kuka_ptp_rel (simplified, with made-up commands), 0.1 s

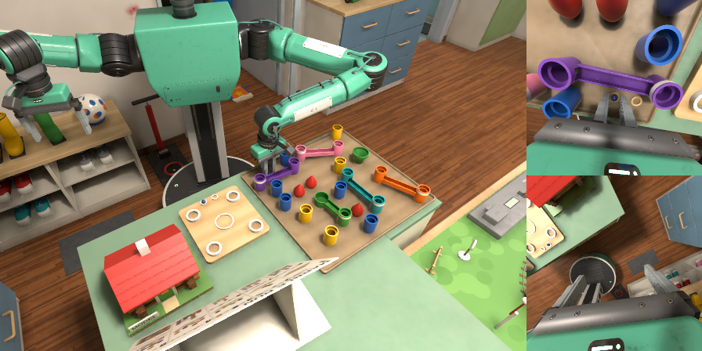R joints 141 67 -119 118 -65 98 -132, 451 -352 1071, 0 0 -100, 0 -100 0, 110. L joints 86 50 -102 129 78 -80 101, 427 191 788, 0 1 -100, 37 -93 -1, 19. Torso joints 531. Base. Camera 1192 1 1561, -68 15 -71, 23 97 -1

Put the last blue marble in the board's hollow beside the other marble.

L: PTP_REL {A1 -0.19, A2 -0.03, A3 -0.08, A4 -0.13, A5 -0.22, A6 0.12, A7 -0.04}
